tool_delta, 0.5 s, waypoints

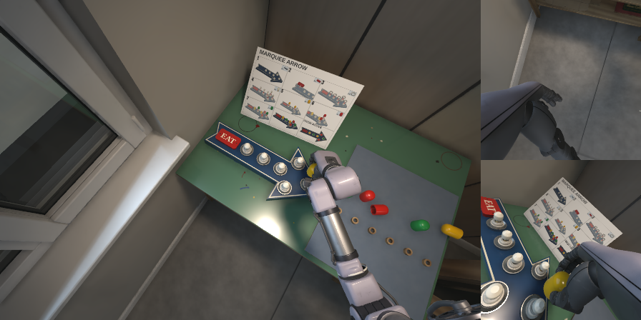R 262 774 265, 1 100 0, 7 0 100, 32, tips 14 25 124, 23 70 125, 5 72 125, -12 43 55, -28 41 51. L -159 1074 -440, 30 61 -73, 20 -79 -58, 96, tips 15 12 123, 26 -105 124, 5 -106 125, -16 -106 122, -40 -102 103. Base. Camera 1733, 0 93 36, 100 0 0

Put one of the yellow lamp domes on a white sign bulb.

R603533514500500467485t504530490i499486496m500484494r500499501l500500500 L500500500500500500500t500500500i500500500m500500500 B500500500
